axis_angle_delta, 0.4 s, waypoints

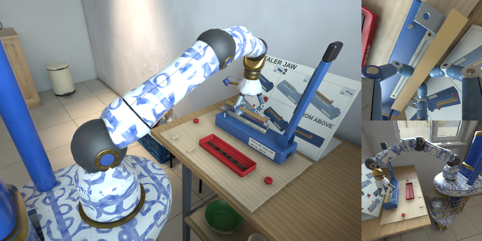R 661 91 860, -1 0 -100, 100 -1 -1, 30, tips 0 -24 132, 19 12 132, -19 12 131. Base. Camera -44 -425 1355, 50 68 -54, 80 -60 -1

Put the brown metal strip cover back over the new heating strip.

position: -1.1 -1.7 -0.3; rotation: 0.71 -0.70 0.01 0.7; gripper: 1.5; thumb: 0.0 0.3 -0.1; index: 0.0 -0.1 -0.1; middle: 0.1 -0.2 -0.1
